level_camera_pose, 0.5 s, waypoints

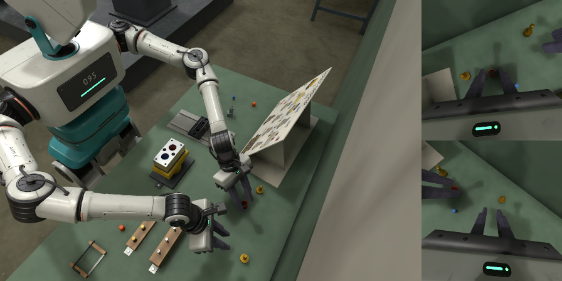R 48 811 238, 47 88 -1, -2 0 -100, 28. L 123 851 378, 33 88 -34, -72 0 -70, 40. Base. Camera 882, 0 80 60, 100 -1 0
R512703310547588499498500400028 L531713345533588466428500430040 B500500500

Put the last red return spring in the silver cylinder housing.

L531713345533588466428500430014 B499500500
